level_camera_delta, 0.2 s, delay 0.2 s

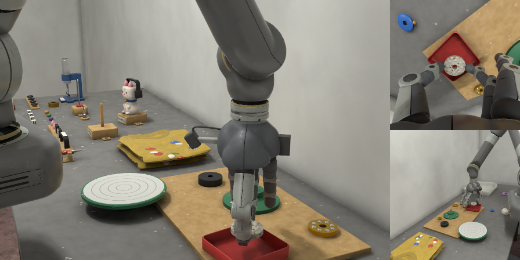R 83 379 764, 0 100 1, 22 -1 97, 48, tips 0 -37 176, 30 97 176, 0 34 178, -30 98 175. Camera 453, 0 28 96, 100 1 0

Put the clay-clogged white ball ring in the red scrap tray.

R497520500500500500485t500510498i500500500m500485496r500500500
